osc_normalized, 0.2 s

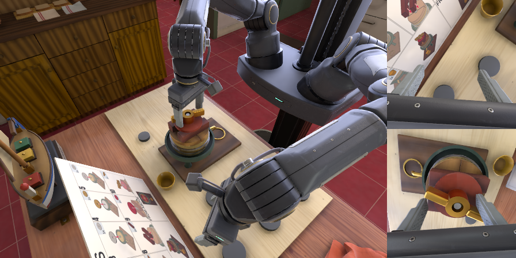R 568 22 198, 1 -4 -100, 96 28 0, 79. L 693 280 143, 20 -32 -93, -85 -52 0, 88. Camera 807 415 640, -36 -57 -74, -82 57 -4

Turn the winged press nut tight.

[0.038, 0.012, -0.003, -0.003, 0.007, 0.156, -0.19, 0.000, 0.000, 0.000, 0.000, 0.000, 0.000, -0.60]
